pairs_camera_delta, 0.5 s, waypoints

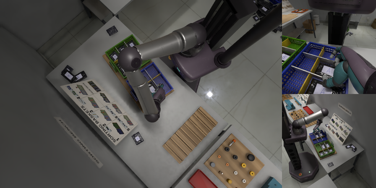R 75 -33 1159, -33 -32 89, 81 -58 9, 40, tips 15 9 116, 15 84 117, 7 44 74, -10 40 66, -21 40 59. Base. Camera 1972, 0 -16 -99

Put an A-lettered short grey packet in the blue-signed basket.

position x=+2 y=-5 z=-54 rotation rx=-1.5 ry=+2.2 rz=+7.3 grip=-1 thumb thumb_x=+0 thumb_y=+0 thumb_z=-1 index index_x=+0 index_y=+0 index_z=+0 middle middle_x=+0 middle_y=+0 middle_z=+0 ring ring_x=+0 ring_y=+0 ring_z=+0 little little_x=+0 little_y=-1 little_z=+1 | base forward=+0 left=+0 turn_left=+0.0
